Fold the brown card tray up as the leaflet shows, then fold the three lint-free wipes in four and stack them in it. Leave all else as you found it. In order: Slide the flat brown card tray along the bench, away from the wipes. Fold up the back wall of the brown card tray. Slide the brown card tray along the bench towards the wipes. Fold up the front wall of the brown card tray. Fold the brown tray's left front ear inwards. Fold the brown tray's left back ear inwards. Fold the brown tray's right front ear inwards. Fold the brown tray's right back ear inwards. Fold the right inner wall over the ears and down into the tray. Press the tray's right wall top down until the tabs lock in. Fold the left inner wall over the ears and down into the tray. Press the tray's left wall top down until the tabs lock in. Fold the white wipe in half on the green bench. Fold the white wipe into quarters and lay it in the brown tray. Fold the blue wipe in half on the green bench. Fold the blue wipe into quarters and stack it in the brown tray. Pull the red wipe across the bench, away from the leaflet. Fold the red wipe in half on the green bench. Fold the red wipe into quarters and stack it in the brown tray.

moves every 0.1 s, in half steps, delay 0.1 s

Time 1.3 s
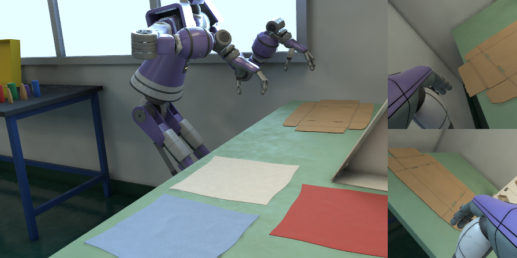C516 R549576647500600501597500476071t515506625i521590626m504593625r488591622e453524626 L614571729500600500408500538096t515512623i521394624m504394625r487393622e561575782

R577506513498474499500t500512499i500494500m500496500r500498500
R576508511500474500500t501523498i500487500m500494500
R573508508501476498500t500496500i500500499m500497500
R569510507501476498500i500504500
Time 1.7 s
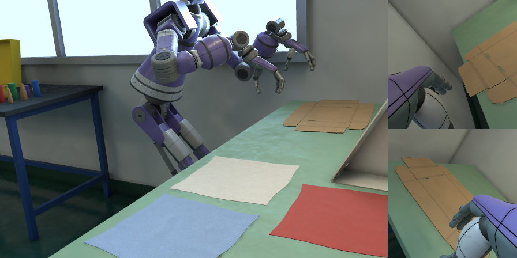C516 R565578650499600500600501494048t516521624i521581626m504588625r488589622e470545628 L614571730500600500408500538096t515512623i521394624m504394625r487393622e560575782

R569512505499476498500
R567512504498476499500i500502500
R566512502500476500500
R564512501501476498500
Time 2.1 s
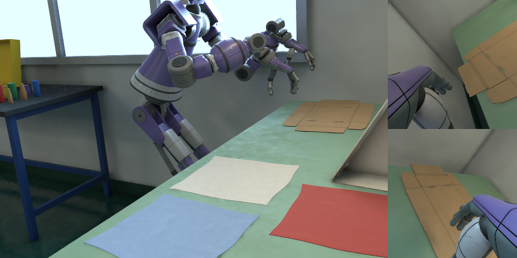C516 R580580651499600500599501512067t515506625i521588625m504588625r488589622e484551632 L614571730500600500408500538096t515512623i521394624m504394625r487393622e560575782

R563514499501476498500
R561516498499476498500
R561518497499476498500
R557518495500476500500
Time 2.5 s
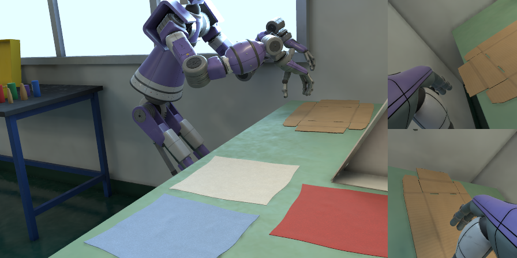C516 R593583650500600500596500529067t515506625i521588625m504588625r488589622e497553636 L614571730500600500408500538096t515512623i521394624m504394625r487393622e560575782

R558518494500476500500
R556518493498476499500
R555522490499476498500
R553526490501478498500
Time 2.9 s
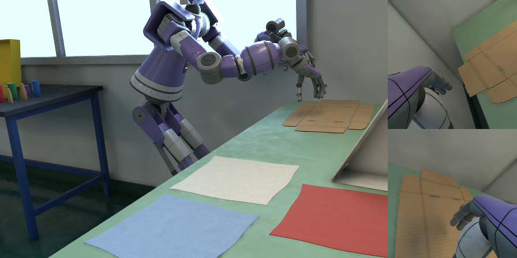C516 R606588649500600500588500548067t515506625i521588625m504588625r488589622e514550643 L614571730500600500408500538096t515512623i521394624m504394625r487393622e560575782

R551534487500482500500
R547538488498484499500
R543544489498486499500
R532538490499490498500
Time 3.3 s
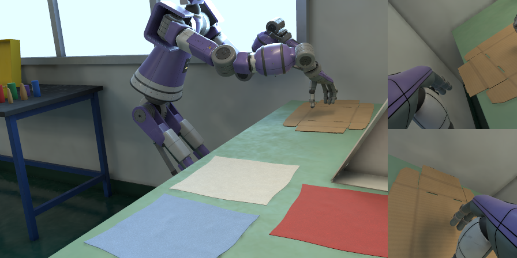C516 R615594647500600501582500558067t515506625i521588625m504588625r488589622e525546649 L614571730500600500408500538096t515512623i521394624m504394625r487393622e560575782

R523530492498492499500
R512520493
R506508500498498499500e537460529
R501504498e518482511
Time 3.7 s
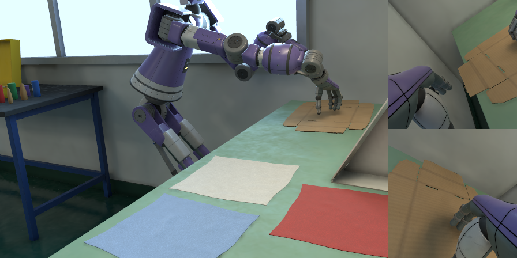C516 R619600646500600501579500562067t515506625i521588625m504588625r488589622e538537659 L614571730500600500408500538096t515512623i521394624m504394625r487393622e560575782

Re508494502
hold
hold
hold
